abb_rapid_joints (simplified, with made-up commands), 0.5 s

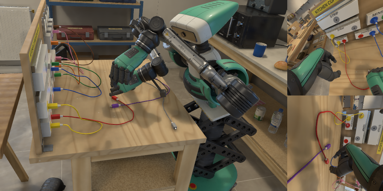R joints 136 -5 -100 92 60 -96 47, 548 98 40, 39 -63 -67, 85 53 0, 18, tips 15 24 124, 15 70 125, 6 43 74, -10 40 66, -22 39 59. L joints 144 62 -86 106 81 -97 67, 563 268 175, 6 -11 -99, -91 -41 -1, 18, tips 15 -24 124, 15 -70 125, 6 -43 74, -10 -41 66, -22 -39 60. Torso joints 88. Base. Camera 715 1016 569, -26 -83 -50, -96 25 9
T_ROB_R: MoveAbsJ [136.2,-5.1,-100.3,92.0,60.2,-95.7,46.8], v10, fine, tool0;
T_ROB_R: g_MoveTo 18.0;
T_ROB_R: Set_thumb [14.8,23.6,124.2];
T_ROB_R: Set_index [15.0,70.3,125.2];
T_ROB_R: Set_middle [6.5,43.0,74.0];
T_ROB_R: Set_ring [-9.7,40.3,66.0];
T_ROB_R: Set_little [-21.7,39.3,59.3];
T_ROB_L: MoveAbsJ [143.6,62.1,-86.5,106.0,81.4,-96.9,67.1], v10, fine, tool0;
T_ROB_L: g_MoveTo 18.0;
T_ROB_L: Set_thumb [15.3,-23.8,124.2];
T_ROB_L: Set_index [15.3,-70.3,125.5];
T_ROB_L: Set_middle [6.2,-43.3,74.0];
T_ROB_L: Set_ring [-9.8,-40.6,65.6];
T_ROB_L: Set_little [-21.5,-39.2,59.7];
Set_torso [88.4];
Set_base [0.0,0.0,0.0];

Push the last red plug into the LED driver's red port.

T_ROB_R: MoveAbsJ [136.1,-5.2,-100.3,91.8,60.3,-95.8,46.7], v10, fine, tool0;
T_ROB_R: Set_thumb [15.0,23.6,124.5];
T_ROB_R: Set_index [15.1,70.2,125.1];
T_ROB_R: Set_middle [6.4,43.3,73.6];
T_ROB_R: Set_ring [-9.8,40.2,65.3];
T_ROB_R: Set_little [-21.5,39.3,59.0];
T_ROB_L: MoveAbsJ [144.2,62.4,-85.6,106.2,83.0,-98.2,62.4], v30, fine, tool0;
T_ROB_L: g_MoveTo 17.8;
T_ROB_L: Set_thumb [15.5,-23.8,124.2];
T_ROB_L: Set_index [15.1,-70.5,125.4];
T_ROB_L: Set_middle [6.1,-43.4,74.2];
T_ROB_L: Set_ring [-9.8,-40.9,65.4];
T_ROB_L: Set_little [-21.4,-39.4,59.5];
Set_base [0.2,0.0,0.0];
